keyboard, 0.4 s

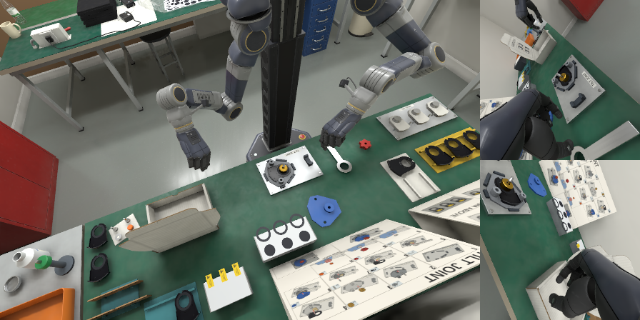R -211 638 372, -24 94 -24, 71 0 -71, 10, tips 15 29 125, 15 64 125, 6 44 75, -10 40 66, -21 39 59. L 254 678 449, 9 96 -25, 93 1 36, 25, tips 15 -19 124, 15 -74 125, 6 -43 73, -9 -40 66, -21 -39 59. Base. Camera 778, -10 85 51, 99 11 0

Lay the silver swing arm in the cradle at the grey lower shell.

L> d32 f43 w8 k2 l1 x6 thumb -1 -2 1 index -1 0 1 middle 1 0 1
